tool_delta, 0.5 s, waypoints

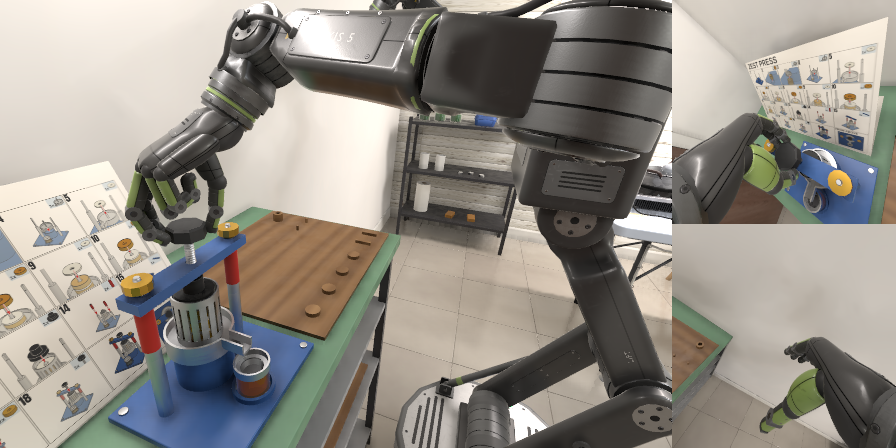R 51 1 1094, 0 100 0, -93 0 37, 96, tips 15 -12 123, 21 106 124, 4 106 125, -13 107 122, -28 104 102. L -170 181 382, 1 100 0, 87 0 49, 38, tips 15 -20 124, 24 -74 126, 5 -73 125, -10 -42 56, -22 -42 51. Base. Camera 416, 2 41 91, 100 -4 0

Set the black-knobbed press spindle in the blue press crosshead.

R500500500 L500501502500500512485t500487497i499508498m500507498r500501501l500500500 B500500499
